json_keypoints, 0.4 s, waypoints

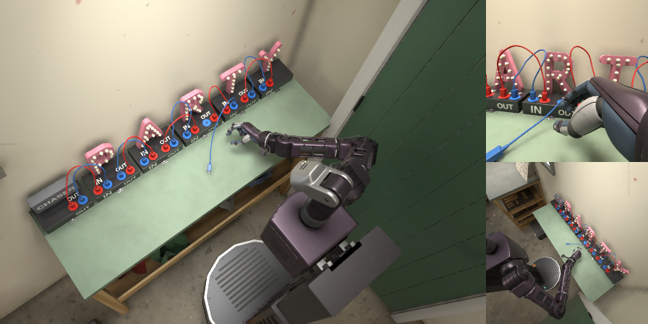R 473 -128 938, 40 62 -68, 91 -21 35, 22, tips 13 22 105, 20 56 106, 5 57 105, -9 34 55, -18 33 50. Base. Camera -18 399 2285, 26 -34 -90, -62 -78 11
{"arm": {"points": [425.0, -202.0, 1019.3, 454.0, -123.8, 930.5, 492.1, -132.6, 945.0], "thumb": [12.7, 22.3, 105.0], "index": [19.8, 56.4, 105.6], "middle": [5.5, 56.7, 105.2], "ring": [-8.5, 33.8, 55.2], "little": [-17.8, 33.1, 49.7]}, "base": [0.0, 0.0, 0.000]}

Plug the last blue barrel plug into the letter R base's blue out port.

{"arm": {"points": [461.9, -153.7, 1031.0, 449.4, -89.9, 928.1, 488.0, -79.6, 938.0], "thumb": [12.9, 22.8, 104.5], "index": [20.0, 56.7, 105.5], "middle": [5.5, 56.5, 105.1], "ring": [-8.6, 33.8, 54.7], "little": [-17.4, 33.2, 49.8]}, "base": [0.0, -0.1, 0.000]}
